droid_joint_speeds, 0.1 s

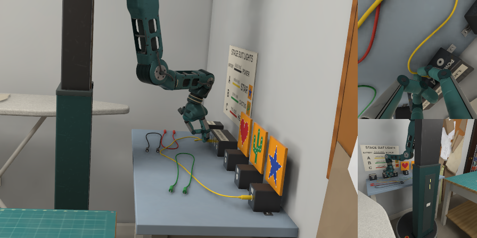R joints -33 6 84 11 -105 37, 369 180 34, 36 -2 -93, 93 -4 36, 14, tips 0 29 104, 8 5 148, -7 4 148. Torso joints 812. Base. Camera -56 -1553 491, 18 96 -21, 98 -17 7

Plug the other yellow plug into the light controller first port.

[-0.08, -0.13, 0.18, 0.02, -0.03, 0.09, 0.92, 0.000, 0.000, 0.000, 0.000, 0.000, 0.000, 0.000, 0.000, 0.000, 0.000, 0.003, 0.000, -0.01]
